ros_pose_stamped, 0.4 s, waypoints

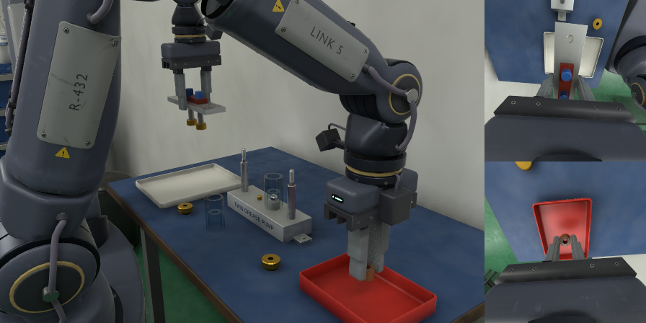R 438 -263 53, 0 0 -100, 98 22 0, 21. L 345 221 183, 0 0 -100, -98 -22 0, 43. Base. Camera 130 -674 367, 31 89 -33, 94 -34 -3
right_pose: {position: {x: 0.4381, y: -0.2626, z: 0.0531}, orientation: {x: -0.625, y: -0.781, z: -0.001, w: 0.000}}
right_gripper: {position: 0.0211}
left_pose: {position: {x: 0.3446, y: 0.2206, z: 0.1828}, orientation: {x: 0.781, y: -0.625, z: 0.001, w: 0.001}}
left_gripper: {position: 0.0433}
base: {forward: 0.0000, left: 0.0000, turn_left: 0.000}

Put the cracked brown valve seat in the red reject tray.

right_pose: {position: {x: 0.4378, y: -0.2625, z: 0.0262}, orientation: {x: -0.625, y: -0.780, z: 0.000, w: 0.000}}
right_gripper: {position: 0.0174}
left_pose: {position: {x: 0.3446, y: 0.2204, z: 0.1839}, orientation: {x: 0.781, y: -0.625, z: 0.000, w: 0.001}}
left_gripper: {position: 0.0251}
